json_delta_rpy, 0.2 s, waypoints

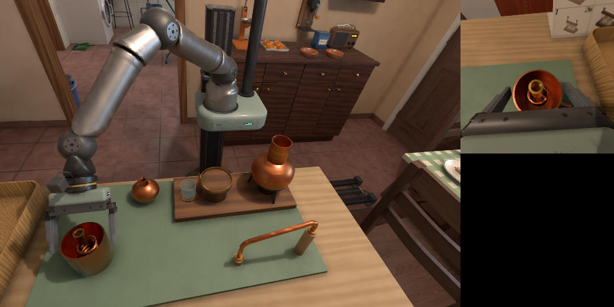R 656 -427 895, 68 0 -73, 1 -100 0, 110. Camera 960 -204 1429, -72 22 -66, 20 97 11

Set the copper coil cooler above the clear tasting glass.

{"arm": {"position": {"x": -0.2, "y": 0.2, "z": 0.2}, "grip": 0.70}}
